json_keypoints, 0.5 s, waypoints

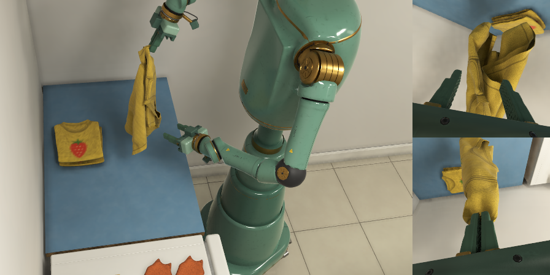R 460 -57 581, 42 4 -91, -10 100 0, 3. L 388 23 262, 55 -77 -32, 82 57 2, 60. Base. Camera 676 1267 1620, -22 -65 -73, -97 21 10
{"right": {"points": [409.6, -62.0, 690.1, 460.8, -68.8, 581.2, 458.5, -45.7, 581.1]}, "left": {"points": [322.1, 116.0, 299.5, 420.7, 46.1, 262.3, 355.2, 0.3, 260.7]}, "base": [0.0, 0.0, 0.000]}

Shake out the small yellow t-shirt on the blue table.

{"right": {"points": [409.3, -61.7, 690.4, 460.4, -67.0, 581.5, 458.5, -47.1, 581.4]}, "left": {"points": [321.4, 93.2, 277.3, 420.9, 22.1, 251.5, 365.9, -20.4, 250.2]}, "base": [0.2, -0.2, 0.000]}
